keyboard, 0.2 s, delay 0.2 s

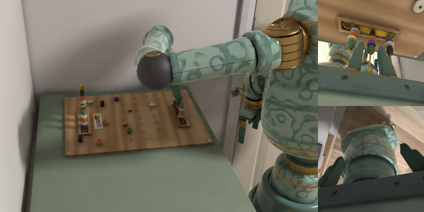R 360 868 1314, 0 100 0, 59 0 81, 110. L 82 663 1207, 34 94 7, -19 0 98, 28. Base. Camera 1583, 2 50 86, 100 -3 0

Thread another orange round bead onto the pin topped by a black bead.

L> a36 f1 s11 j2
